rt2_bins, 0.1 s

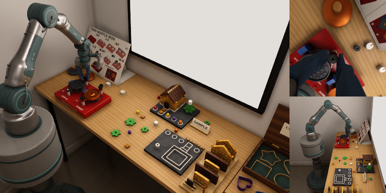R 543 218 101, -1 0 -100, 70 -72 -1, 26. Base. Camera -185 -1105 1139, 53 56 -63, 73 -68 0

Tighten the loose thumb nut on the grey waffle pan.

0 129 128 128 129 127 136 145 128 128 128
